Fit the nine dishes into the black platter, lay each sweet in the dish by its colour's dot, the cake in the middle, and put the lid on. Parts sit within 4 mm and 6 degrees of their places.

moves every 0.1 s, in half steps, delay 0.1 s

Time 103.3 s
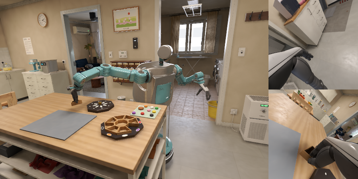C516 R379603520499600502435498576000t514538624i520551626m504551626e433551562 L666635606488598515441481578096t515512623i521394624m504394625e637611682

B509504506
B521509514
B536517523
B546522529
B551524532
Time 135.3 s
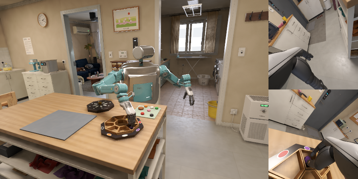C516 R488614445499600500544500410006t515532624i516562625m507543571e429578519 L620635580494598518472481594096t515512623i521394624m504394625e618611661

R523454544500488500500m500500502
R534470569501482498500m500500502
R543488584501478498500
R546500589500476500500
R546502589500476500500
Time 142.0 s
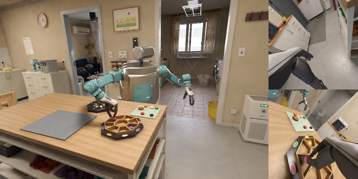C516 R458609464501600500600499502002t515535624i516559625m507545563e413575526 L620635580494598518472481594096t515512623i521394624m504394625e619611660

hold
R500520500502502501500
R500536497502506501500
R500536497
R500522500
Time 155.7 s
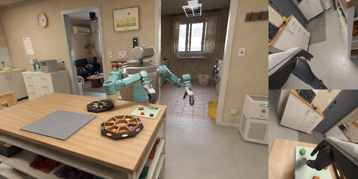C516 R527611520500600500546500411007t515531624i515563625m506544575e449578514 L620635580494598518472481594096t515512623i521394624m504394625e618611661

R502526501
R500518500
R498512499
hold
hold
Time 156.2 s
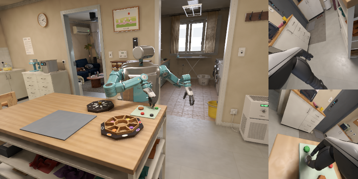C516 R527618521500600500546501411007t515531624i515563625m506544575e449581515 L620635580494598518472481594096t515512623i521394624m504394625e618611661

hold
Rt500504500i500497500
hold
Rt500504500i500497500
Rt500504500i500497500
Ri500497500
Rt500502500i500500501
Rt500503499i500497499m500500499
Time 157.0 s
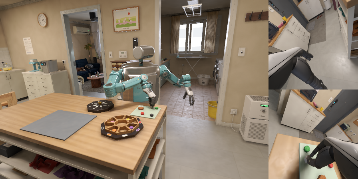C516 R527618521500600500546500411001t515536624i516560625m506544575e449581515 L620635580494598518472481594096t515512623i521394624m504394625e618611661

Rt501507498i501493498m500500497
Rt501508497i502492497
Rm500500497
Ri501492497m500500497
Rm500500497
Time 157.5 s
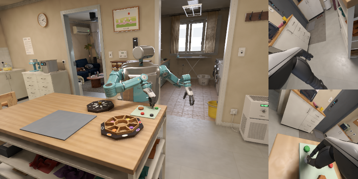C516 R527618521500600500546500411001t515536624i516560625m507544572e449581515 L620635580494598518472481594096t515512623i521394624m504394625e618611661

Rm500500497
hold
Rm500500497
hold
R500498500m500500497
R500496500
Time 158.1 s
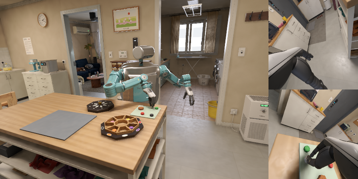C516 R527618521500600500546501411002t515535624i516560625m507544566e449581515 L620635580494598518472481594096t515512623i521394624m504394625e618611661

R500488500m500500497
R500480500
R497468495
R491458482500504500500
R474460459500512500500
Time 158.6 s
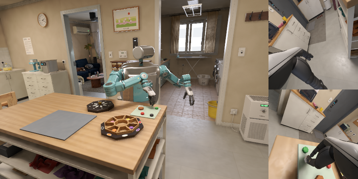C516 R527614521500600500546500411002t515535624i516560625m507544563e449579515 L620635580494598518472481594096t515512623i521394624m504394625e618611661

R460468435500518500500
R448482414500522500500e444484506
R443494405500526500500e444488509
R440498403499528502500
R440500403497526500500
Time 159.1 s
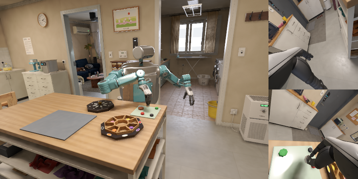C516 R517607503500600501530501405002t515535624i516560625m507544563e438575516 L620635580494598518472481594096t515512623i521394624m504394625e618611661

R440500403498526499500
R438500401500526500500
R440500403499526502500
R440500403499526502500
R443500402498528499500e494490501
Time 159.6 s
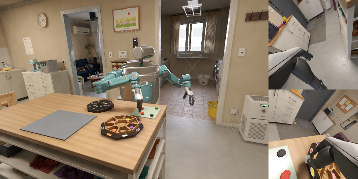C516 R501607477499600501507501400002t515535624i516560625m507544563e429575518 L620635580494598518472481594096t515512623i521394624m504394625e618611661

R441500401498528499500
R440500403497526500500
R441500404497526500500
R446500410499524502500
R453502421499522502500
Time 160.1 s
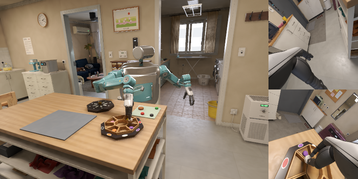C516 R485607451500600501482501402002t515535624i516560625m507544563e431573517 L620635580494598518472481594096t515512623i521394624m504394625e619611661

R467510440497516500500
R479516460497510500500
R489512481
R498504493
hold
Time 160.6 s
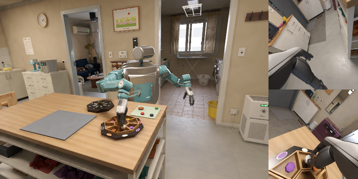C516 R477609437500600500470500405002t515535624i516560625m507544563e437573516 L620635580494598518472481594096t515512623i521394624m504394625e619611660

hold
R502500501
hold
R499506502500504500500
R499516502500508500500
R500524500
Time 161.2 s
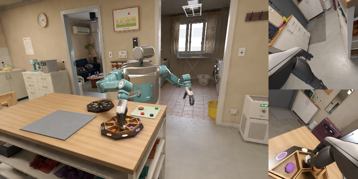C516 R477610437499600500468500405002t515535624i516560625m507544563e437573516 L620635580494598518472481594096t515512623i521394624m504394625e619611660

R500526500
R500524500501502498500
R500518500
R500510500
hold
